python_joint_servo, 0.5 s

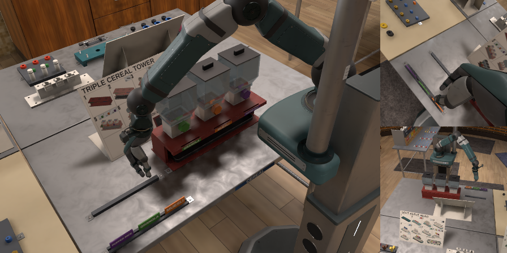R joints -67 43 94 35 53, 258 521 1003, -55 -4 -83, 80 26 -54, 7, tips 15 31 125, 16 62 125, 6 44 74. Torso joints 763. Base. Camera -433 769 1811, 64 -38 -66, -54 -84 -4
arm.servo_j([-1.163, 0.745, 1.644, 0.614, 0.920])
arm.gripper.move(0.007)
arm.move_thumb(0.015, 0.031, 0.125)
arm.move_index(0.016, 0.062, 0.125)
arm.move_middle(0.006, 0.044, 0.074)
torso.move(0.763)
base.move(0.000, 0.000, 0.000)

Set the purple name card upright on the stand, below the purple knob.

arm.servo_j([-1.270, 1.191, 1.036, 0.921, 1.179])
arm.gripper.move(0.006)
arm.move_index(0.016, 0.062, 0.126)
